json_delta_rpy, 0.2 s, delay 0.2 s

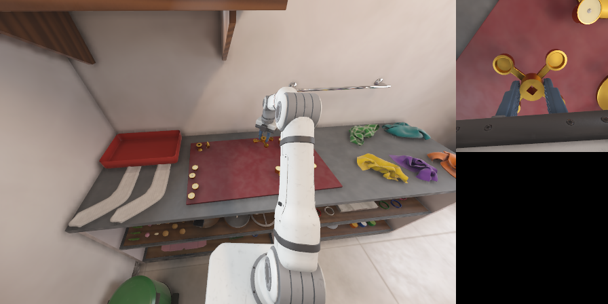R 712 -41 113, 0 0 -100, -54 -84 0, 34. Base. Camera 6 152 691, 71 2 -70, 3 -100 0

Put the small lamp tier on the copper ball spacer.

{"arm": {"position": {"x": -18.8, "y": -18.1, "z": 36.6}, "rotation": {"roll": 0.0, "pitch": 0.4, "yaw": -0.8}, "grip": 0.00}}
